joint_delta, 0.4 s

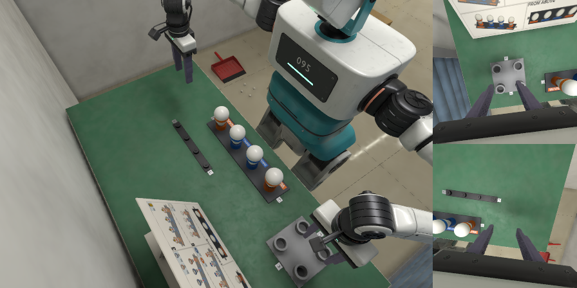R joints 102 78 -87 126 -79 100 -131, 339 -332 182, 0 0 -100, 0 -100 0, 64. L joints 92 83 -84 125 -85 97 -138, 340 360 147, 0 0 -100, 0 -100 0, 64. Torso joints 359. Base. Camera 639 329 848, -30 -44 -85, -84 54 1

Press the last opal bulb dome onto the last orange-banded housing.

done
